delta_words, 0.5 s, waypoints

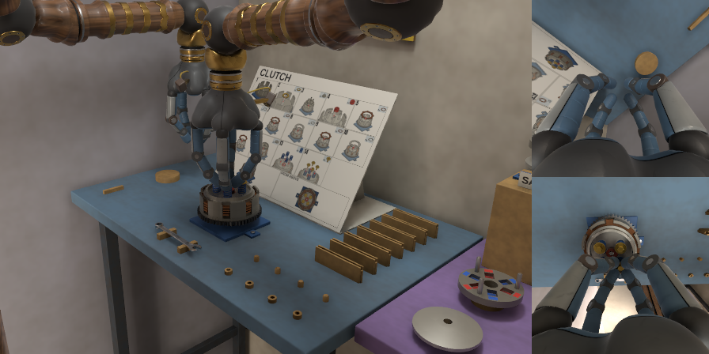R -70 378 951, 0 100 -1, -6 -1 -100, 14, tips 0 -17 179, 16 0 178, 0 17 179, -16 0 178. L -167 373 1233, 0 100 0, -79 0 -62, 26, tips 0 23 179, 23 0 179, 0 -23 179, -23 0 179. Base. Camera 1307, 0 36 93, 100 -1 0

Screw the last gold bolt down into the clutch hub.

R down 5 near 1 cw 53 close 1t500500500i501500501m500499499r500500501 L right 0 open 1t500500500i500500500m500500500r500500500 B500500500
